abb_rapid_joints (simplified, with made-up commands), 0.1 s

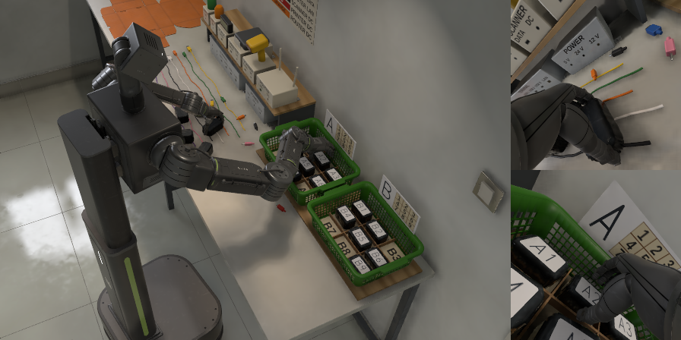R joints 60 24 -80 67 15 -55 75, 685 -144 870, 23 -7 -97, 96 -15 24, 51, tips 13 5 105, 18 69 105, 3 69 106, -11 69 102, -23 69 92. L joints 28 56 -61 110 15 -64 75, 472 263 819, 0 0 -100, -98 -22 0, 81, tips 13 10 103, 18 -83 105, 3 -84 105, -11 -83 102, -23 -78 91. Torso joints 780. Base. Camera -399 -1187 2370, 41 55 -73, 81 -59 1
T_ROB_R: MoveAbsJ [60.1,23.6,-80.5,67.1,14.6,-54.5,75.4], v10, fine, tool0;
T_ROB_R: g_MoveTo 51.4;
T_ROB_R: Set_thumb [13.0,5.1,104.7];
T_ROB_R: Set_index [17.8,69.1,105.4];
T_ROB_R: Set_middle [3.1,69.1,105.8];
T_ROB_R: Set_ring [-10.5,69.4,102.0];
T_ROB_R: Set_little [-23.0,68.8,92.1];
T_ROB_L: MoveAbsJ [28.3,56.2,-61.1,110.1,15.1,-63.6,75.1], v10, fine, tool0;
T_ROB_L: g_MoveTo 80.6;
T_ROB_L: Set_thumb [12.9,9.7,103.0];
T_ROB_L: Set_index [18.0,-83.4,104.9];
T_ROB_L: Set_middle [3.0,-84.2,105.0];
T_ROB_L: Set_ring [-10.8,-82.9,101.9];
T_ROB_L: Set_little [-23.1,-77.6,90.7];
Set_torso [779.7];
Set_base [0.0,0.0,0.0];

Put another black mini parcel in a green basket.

T_ROB_R: MoveAbsJ [62.1,27.1,-78.6,75.1,17.8,-59.2,73.3], v400, fine, tool0;
T_ROB_R: g_MoveTo 52.2;
T_ROB_R: Set_thumb [13.0,7.1,104.7];
T_ROB_R: Set_index [17.7,70.0,105.4];
T_ROB_R: Set_middle [3.2,71.6,105.8];
T_ROB_R: Set_ring [-10.5,71.2,102.0];
T_ROB_R: Set_little [-22.9,72.8,92.1];
T_ROB_L: MoveAbsJ [28.7,56.8,-60.7,111.4,16.0,-64.6,74.8], v60, fine, tool0;
T_ROB_L: g_MoveTo 65.9;
T_ROB_L: Set_thumb [12.0,-8.1,106.5];
T_ROB_L: Set_index [17.0,-71.4,106.9];
T_ROB_L: Set_middle [3.0,-79.2,106.0];
T_ROB_L: Set_ring [-10.5,-81.0,102.1];
T_ROB_L: Set_little [-23.1,-78.6,90.8];
Set_base [-0.1,0.1,0.0];
